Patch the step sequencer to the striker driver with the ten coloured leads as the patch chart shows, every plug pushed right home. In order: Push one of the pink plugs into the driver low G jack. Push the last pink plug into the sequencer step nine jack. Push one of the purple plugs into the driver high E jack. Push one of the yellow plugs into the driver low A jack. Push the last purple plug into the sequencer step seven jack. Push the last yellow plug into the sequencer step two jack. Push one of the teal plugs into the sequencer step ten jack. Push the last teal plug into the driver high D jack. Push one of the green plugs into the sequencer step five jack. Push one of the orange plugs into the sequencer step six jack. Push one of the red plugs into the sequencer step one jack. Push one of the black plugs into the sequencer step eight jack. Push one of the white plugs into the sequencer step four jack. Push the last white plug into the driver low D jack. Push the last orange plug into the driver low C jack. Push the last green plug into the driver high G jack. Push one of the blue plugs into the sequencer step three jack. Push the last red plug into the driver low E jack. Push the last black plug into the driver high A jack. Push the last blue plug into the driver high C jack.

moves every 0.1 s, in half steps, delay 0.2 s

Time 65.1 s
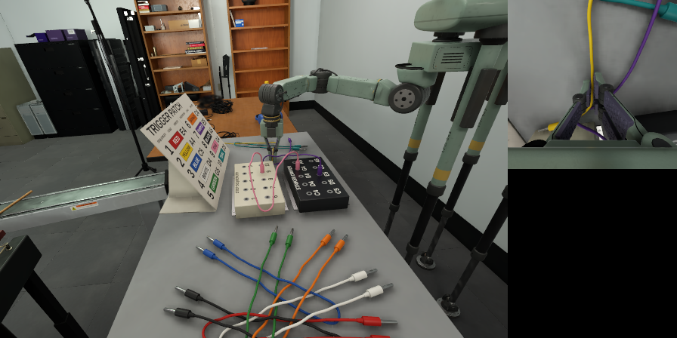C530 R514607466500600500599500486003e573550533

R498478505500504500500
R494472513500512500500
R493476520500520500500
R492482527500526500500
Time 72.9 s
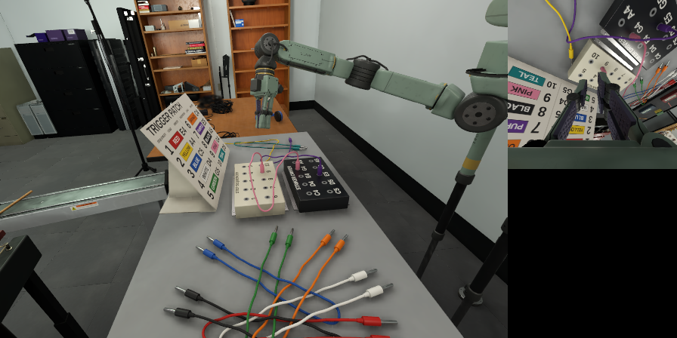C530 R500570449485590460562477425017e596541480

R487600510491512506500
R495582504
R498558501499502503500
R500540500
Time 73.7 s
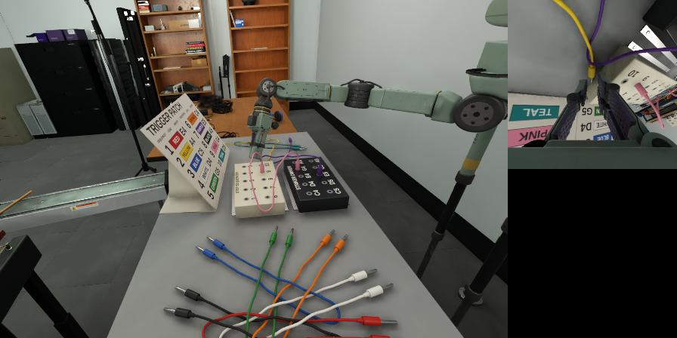C530 R495597453476585454555473421017e600556485

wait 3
R503514497500504500500
R504526494500508500500
R505534491498508501500e512526513
R505528491e510526509
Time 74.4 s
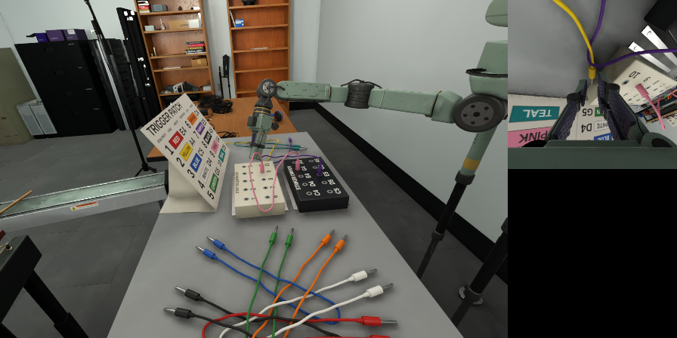C530 R496599452475585454554473420017e601558487

R505524496
R503516497
R501512497
R501510497
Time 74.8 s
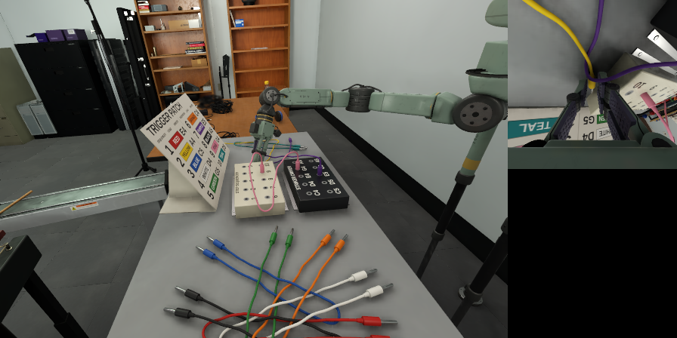C530 R496604451473585454552473419017e602562488

hold
R500504500502500499483
hold
hold
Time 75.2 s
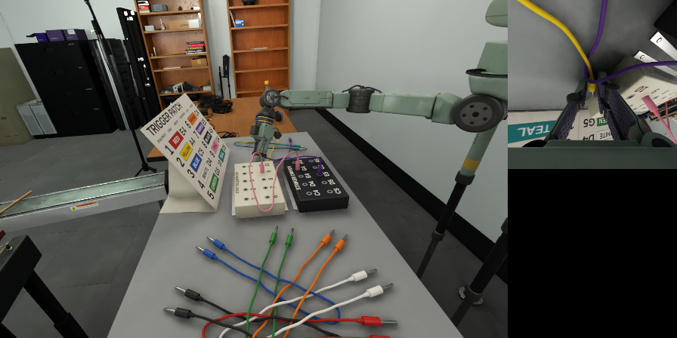C530 R496606451473585454552473419017e602562488

hold
hold
hold
hold
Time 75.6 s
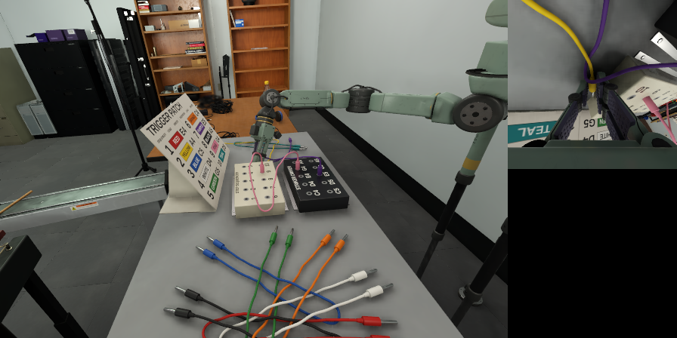C530 R496606451473585455552473419013e602562488

hold
R502486499
R502468499500498500500
R499444498503494503500
R499434498509488505500
R501436497516482508500
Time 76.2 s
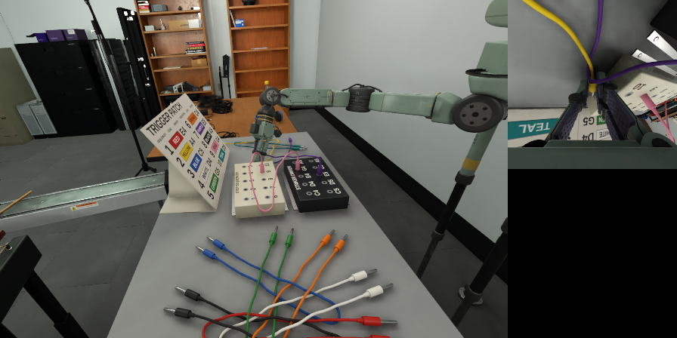C530 R497603451473585455552473419013e602561488

R503450497522476511500
R505460496525472514500
R505466496525472514500
R505468496525472514500
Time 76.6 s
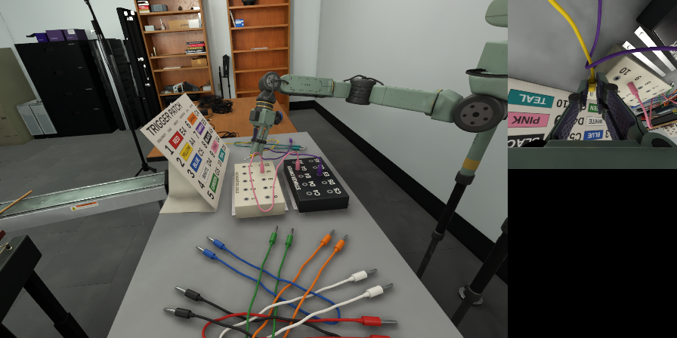C530 R497590450474589462565487425013e601550486

R505468496524472512500
R509466494526472511500
R510468494526472511500
R510468494525472514500
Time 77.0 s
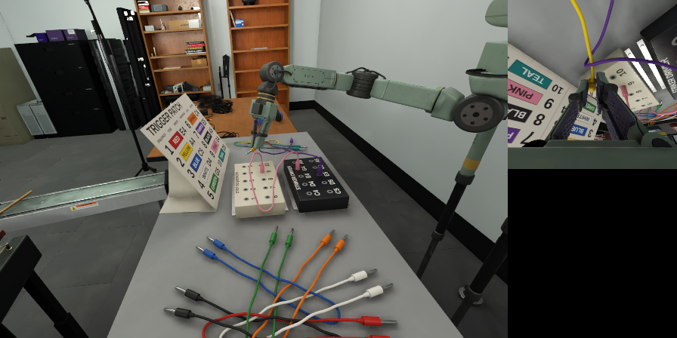C530 R498584450473592472578504437013e601546486

R511470495525472514500
R513470495525472514500
R515468494525472514500
R517470493524474512500
